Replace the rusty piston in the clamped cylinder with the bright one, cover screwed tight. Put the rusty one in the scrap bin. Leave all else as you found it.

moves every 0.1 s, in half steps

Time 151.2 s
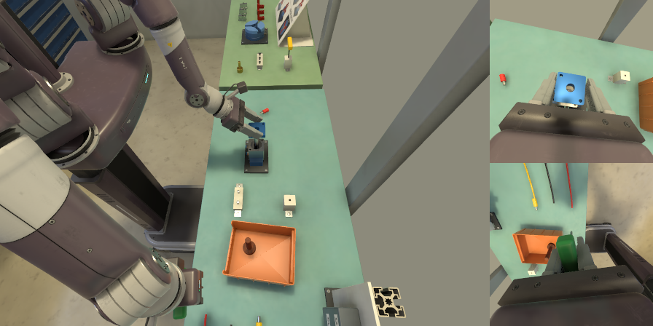C558 R463631256500600500400500490023e433518287 L502648374575567499497501400055e438545391

L491516493
L498510500
L496504502500502500500
hold
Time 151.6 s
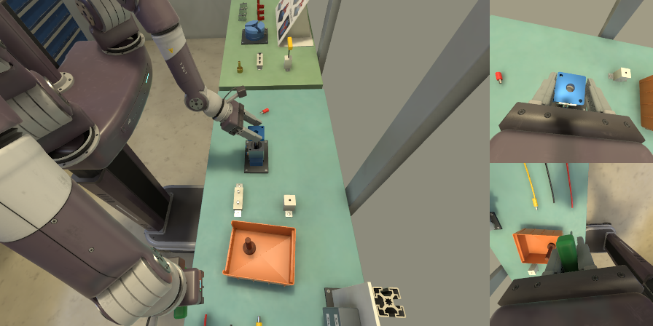C558 R463631256500600500400500490023e433518287 L501650373574567498497500400055e438547390

L498498502
hold
hold
hold
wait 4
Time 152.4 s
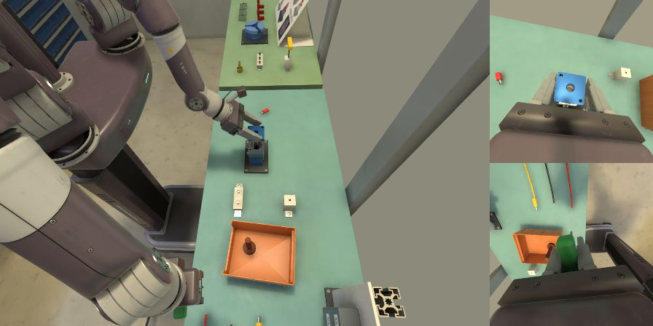C558 R463631256500600500400500490023e433518287 L502650373574567498496500400055e438547390

L498506500
L498516500500498500500
L498524502
L498530502
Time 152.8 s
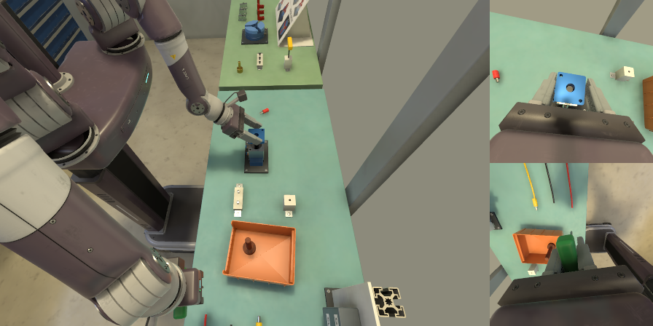C558 R463631256500600500400500490023e433518287 L502655373574567499497501400055e439550389

L496540502
L496544502
L496536502
L496524502
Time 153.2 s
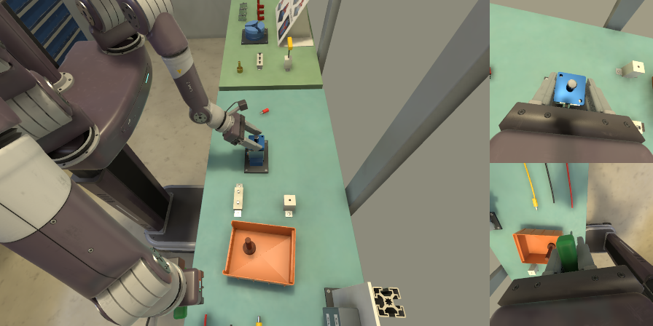C558 R463631256500600500400500490023e433518287 L502663373574567499497501400055e441559388

L496514502
L496510502
L498506502
L498502502
hold
